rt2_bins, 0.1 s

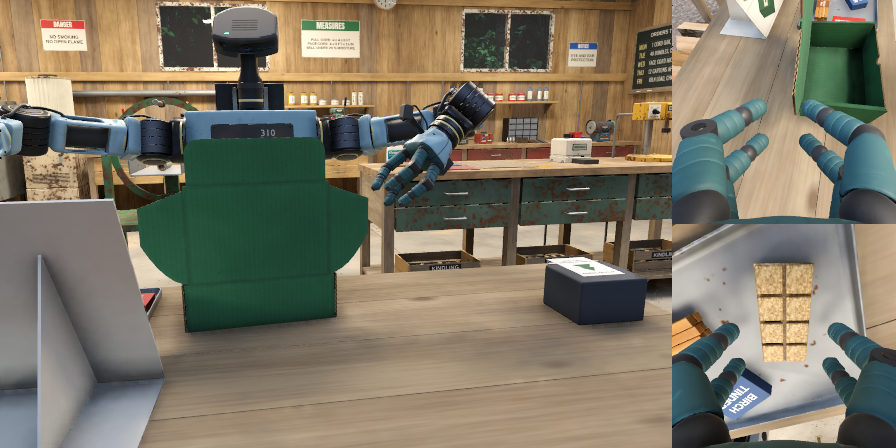R 520 -466 54, -2 1 -100, -36 -93 0, 76, tips 19 -46 131, 19 46 131, -19 46 131, -19 -46 131. L 550 222 217, 24 -73 -64, -97 -23 -11, 29, tips 18 23 131, 19 -23 131, -19 -23 131, -19 23 131. Base. Camera 1383 -17 334, -97 17 -20, 17 99 -1

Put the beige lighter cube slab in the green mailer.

0 128 128 125 128 128 128 102 128 130 128 128 126 128 128 126 128 128 130 128 128 128 128 128 128 128 188 128 128 128 128 128 128 128 128 128 128 128 128 128 128 128
